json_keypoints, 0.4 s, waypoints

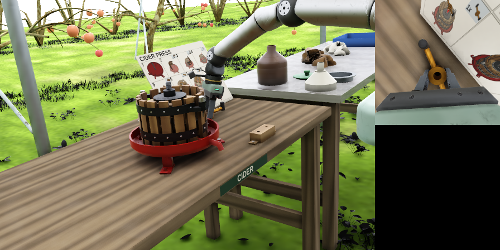R 770 -72 19, 14 20 -97, 83 -56 0, 40. Base. Camera -138 1055 445, 64 -71 -30, -76 -64 -10
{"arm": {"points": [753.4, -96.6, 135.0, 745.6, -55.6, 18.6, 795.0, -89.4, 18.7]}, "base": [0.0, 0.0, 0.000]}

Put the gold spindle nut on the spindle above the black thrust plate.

{"arm": {"points": [751.4, -86.6, 172.5, 745.7, -49.6, 55.8, 788.3, -75.5, 56.1]}, "base": [0.0, -0.1, 0.000]}
